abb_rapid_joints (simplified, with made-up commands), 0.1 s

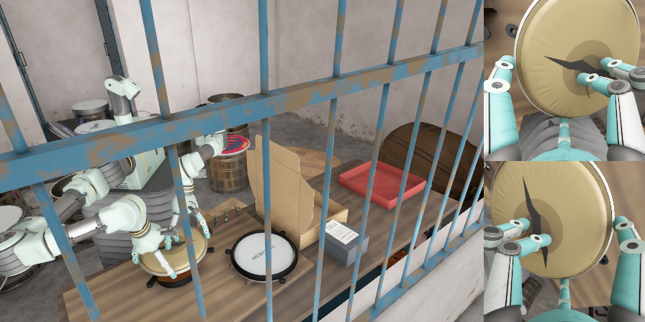R joints 104 103 -95 134 -106 100 -70, 270 -395 134, 11 30 -95, -32 -89 -32, 118, tips 0 -32 146, 74 41 145, -73 43 146. L joints 91 -21 -87 84 -114 89 -30, 306 -291 132, -10 -29 -95, -31 -90 31, 119, tips 0 32 146, 74 -43 145, -74 -43 146. Torso joints 270. Base. Camera 652 -1050 822, -14 88 -46, 99 13 -6
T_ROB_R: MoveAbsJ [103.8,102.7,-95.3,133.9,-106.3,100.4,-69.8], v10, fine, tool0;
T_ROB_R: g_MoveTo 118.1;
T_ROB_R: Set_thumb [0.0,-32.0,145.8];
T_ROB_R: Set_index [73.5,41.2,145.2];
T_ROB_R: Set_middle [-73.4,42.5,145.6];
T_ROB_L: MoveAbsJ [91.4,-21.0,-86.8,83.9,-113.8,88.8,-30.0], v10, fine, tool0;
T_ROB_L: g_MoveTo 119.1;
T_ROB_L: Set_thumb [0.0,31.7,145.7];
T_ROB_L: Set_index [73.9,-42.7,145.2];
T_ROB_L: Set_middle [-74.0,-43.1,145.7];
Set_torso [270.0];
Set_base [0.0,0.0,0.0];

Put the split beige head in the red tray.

T_ROB_R: MoveAbsJ [104.8,101.9,-92.4,133.8,-104.7,103.3,-69.9], v150, fine, tool0;
T_ROB_R: g_MoveTo 102.8;
T_ROB_R: Set_thumb [0.0,-32.2,145.8];
T_ROB_R: Set_index [65.3,27.4,149.7];
T_ROB_R: Set_middle [-62.6,26.1,150.9];
T_ROB_L: MoveAbsJ [93.0,-21.3,-85.1,83.5,-112.8,89.5,-30.7], v100, fine, tool0;
T_ROB_L: g_MoveTo 105.0;
T_ROB_L: Set_thumb [0.0,31.8,145.6];
T_ROB_L: Set_index [63.3,-41.1,149.3];
T_ROB_L: Set_middle [-65.5,-31.4,150.5];
Set_base [0.1,0.1,0.0];
